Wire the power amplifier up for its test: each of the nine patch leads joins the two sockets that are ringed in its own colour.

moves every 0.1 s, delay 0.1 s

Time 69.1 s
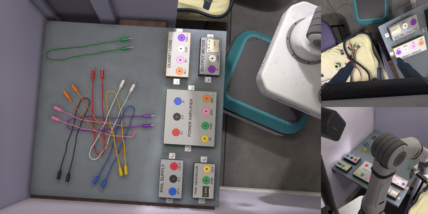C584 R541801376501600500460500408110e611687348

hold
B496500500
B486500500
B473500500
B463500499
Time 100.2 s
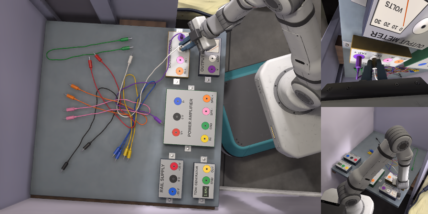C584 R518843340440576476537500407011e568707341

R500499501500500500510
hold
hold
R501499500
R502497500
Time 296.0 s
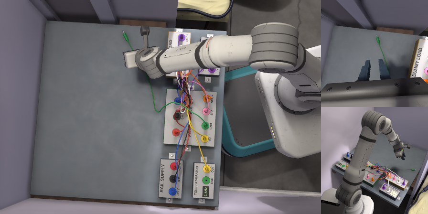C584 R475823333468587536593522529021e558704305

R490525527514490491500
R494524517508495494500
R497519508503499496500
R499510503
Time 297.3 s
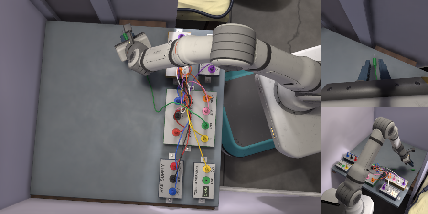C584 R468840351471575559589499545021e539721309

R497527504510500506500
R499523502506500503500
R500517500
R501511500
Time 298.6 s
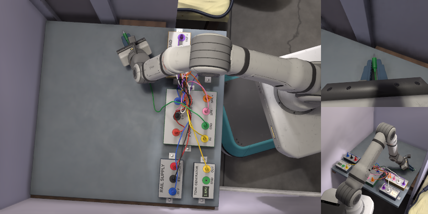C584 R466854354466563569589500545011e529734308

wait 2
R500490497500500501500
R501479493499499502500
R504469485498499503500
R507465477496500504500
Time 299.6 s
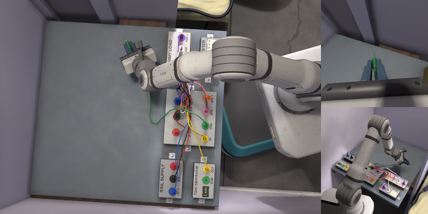C584 R471835339462567563590511543011e542717301

R522478453482508505500
R523480451480509505500
R524483450478509506500
R524485450477510506500
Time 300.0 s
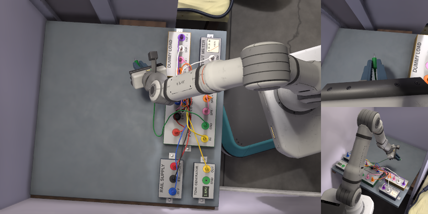C584 R480825319462578549592527528011e557704295

R524487449476512505500
R525488448475513505500
R525489448474513505500
R525490450474513505500
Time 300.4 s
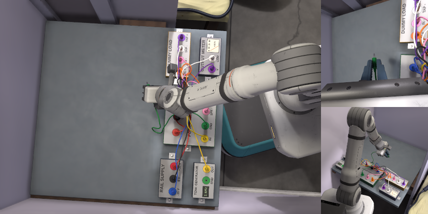C584 R491819298461588527592540501011e572696292

R522493454475513504500
R521495457477513503500
R520496459478513502500
R520496459479513502500
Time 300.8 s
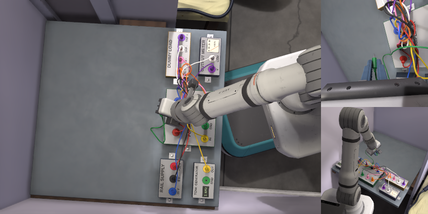C584 R501816278458591503586540469011e583691291

R520496459479513502500
R520497459479513502500
R518498461481513502500
R517499464483513501500
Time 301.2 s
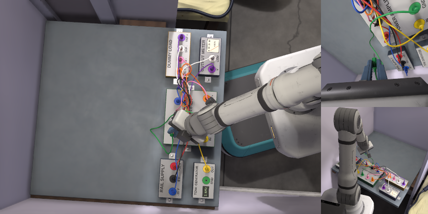C584 R509814261454588485576529442011e590689291

R518500463484514500500
R521500459483516500500
R522500456483518501500
R523502457484520501500
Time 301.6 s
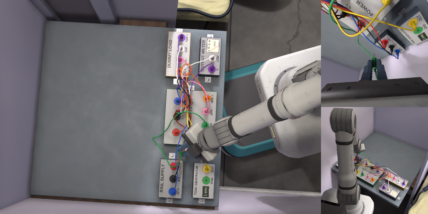C584 R517813246449582474561513422011e593689287

R524504460485521500500
R524508464488522500500
R526513469491524500500
R528523476495526499500
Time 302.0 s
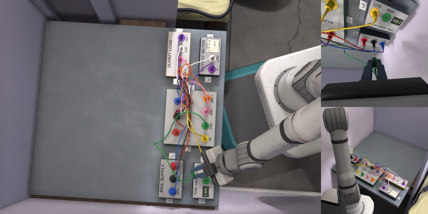C584 R527815229439576475533496406011e594690278

R528531485499524498500
R522536495504517498500
R514534501506509497500
R506527502506503497500
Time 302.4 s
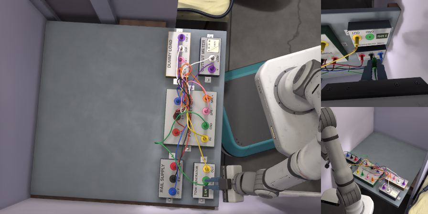C584 R538827222435576495501495400011e593697258

R502519502504500498500
hold
R500502500
hold
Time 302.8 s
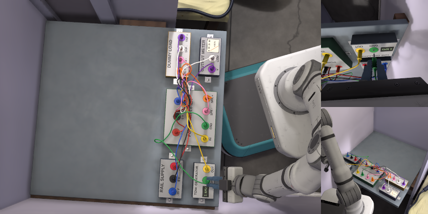C584 R540836223437578501499501400011e590702250

hold
hold
hold
R500503501
R500507501501500501500
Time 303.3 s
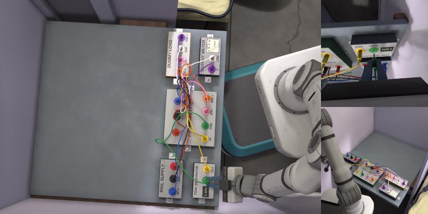C584 R540836223437578501499500400011e590702250

R500508500
R500505499
R500504500
R500504500
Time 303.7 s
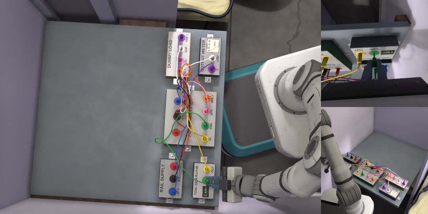C584 R539839223436577502498501400011e589705247

hold
hold
hold
R500503500
R500506500
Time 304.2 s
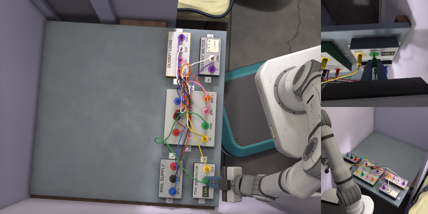C584 R539840223436577502499501400011e589705246

R500509500
R500510500
R500510500
R500511500500500499500
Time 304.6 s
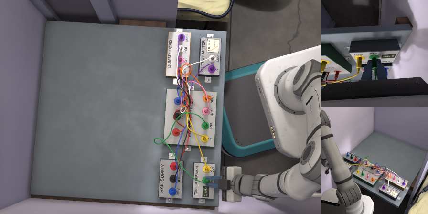C584 R540842223436577502498501400011e588707244

R500509500
R500508500
R500504500
R500499500
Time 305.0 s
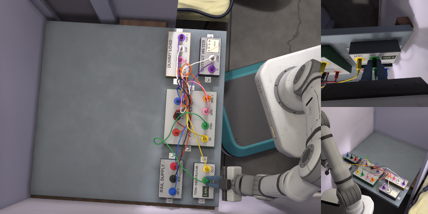C584 R539843223435576502498501400011e587708242

R500498500
hold
hold
R500500500
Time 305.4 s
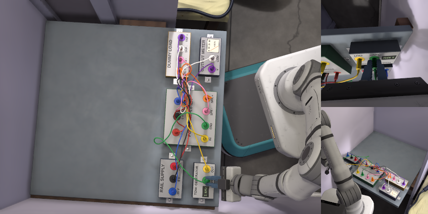C584 R539843223437578502498501400011e587708244

hold
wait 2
R500500500500500500510
hold
hold
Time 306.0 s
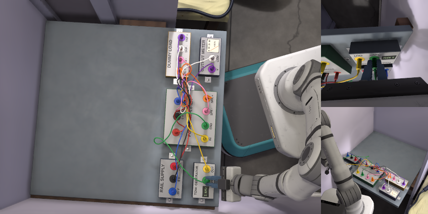C584 R539843223437577502498501400014e587708244

hold
hold
R503495500
R507489500
R512483500
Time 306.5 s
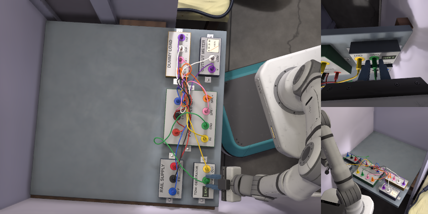C584 R540842223437577502498501400021e588707244

R516479499
R513472499497500501500
R508465500494499502500
R505456500494499502500
